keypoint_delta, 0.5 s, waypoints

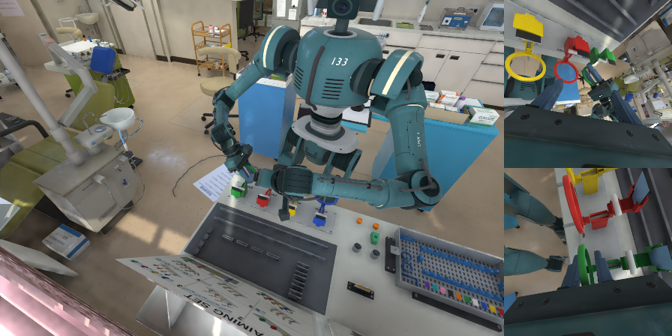R -6 640 624, 49 85 -21, -40 0 -92, 24. L 43 517 486, -27 70 66, -94 -34 -2, 88. Base. Camera 1533, 0 69 73, 100 0 0

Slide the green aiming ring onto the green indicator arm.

R468441515499501499499501499 L500500500
